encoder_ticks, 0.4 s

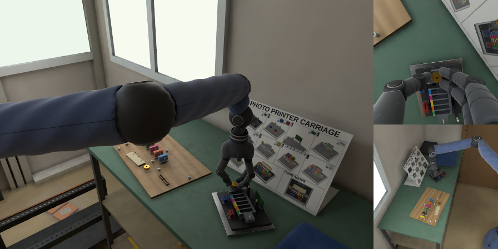R joints 71 129 -91 76 -77 16 157, -49 -1079 72, 0 1 -100, -47 -88 -1, 15, tips 0 -20 177, 15 16 177, -15 19 178. Torso joints 626. Base. Camera -691 -567 736, 79 -39 -47, -45 -89 -1
2852,3514,1010,2908,1171,2225,3829,15,0,-20,177,15,16,177,-15,19,178,626,0,0,2048

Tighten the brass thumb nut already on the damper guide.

2851,3514,1009,2908,1173,2224,3827,26,0,-26,177,15,23,178,-15,23,178,626,0,0,2048
